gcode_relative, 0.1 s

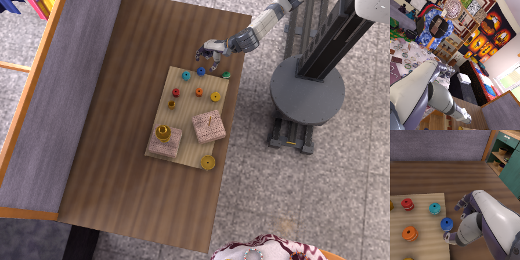R 301 -610 76, 44 -24 -87, -48 -88 -1, 37, tips 15 11 124, 15 82 125, 6 43 74, -10 40 66, -21 39 60. L 585 18 552, 25 -95 -20, -97 -26 -2, 96, tips 15 12 123, 21 -106 124, 4 -106 125, -13 -107 122, -28 -104 102. Camera 947 -542 1409, -26 -4 -96, -20 98 2

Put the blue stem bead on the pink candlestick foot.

T1 G91 G1 X-0.9 Y0.2 Z-1.0 A0.3 B0.3 C0.3 S36.3
